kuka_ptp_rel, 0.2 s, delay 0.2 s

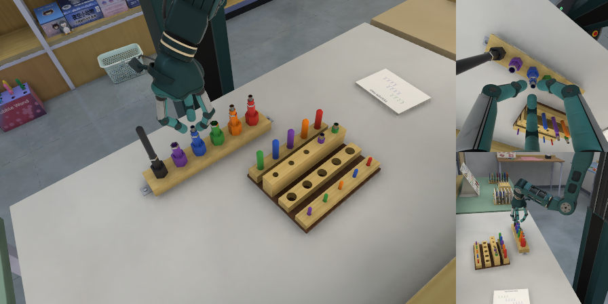R joints 37 2 110 -32 -86 -130, 320 -251 123, 0 0 -100, 3 100 0, 21, tips 0 -19 152, 16 9 152, -16 9 153. Torso joints 817. Camera 746 -411 546, -56 31 -77, 59 80 -11

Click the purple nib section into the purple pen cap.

PTP_REL {A1 -4.85, A2 4.68, A3 -4.85, A4 -1.95, A5 -2.68, A6 4.07}
